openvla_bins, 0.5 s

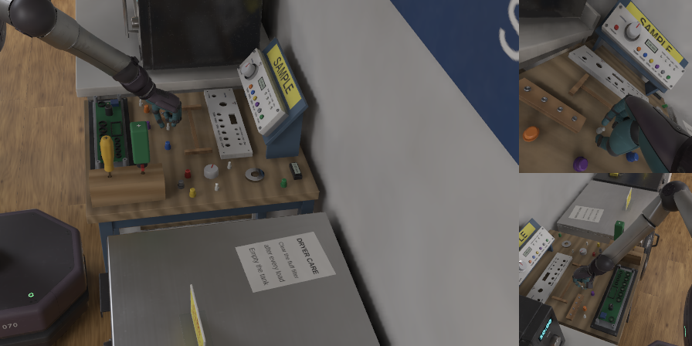R -273 -148 1978, -5 76 65, 98 -9 19, 9, tips 15 29 125, 16 63 125, 6 44 74, -10 40 66, -21 39 60. Base. Camera 1209, 5 -76 -65

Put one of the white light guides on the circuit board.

128 128 128 128 128 128 1 128 135 128 129 123 128 128 128 128 128 128 128 128 128 128 128 128 128
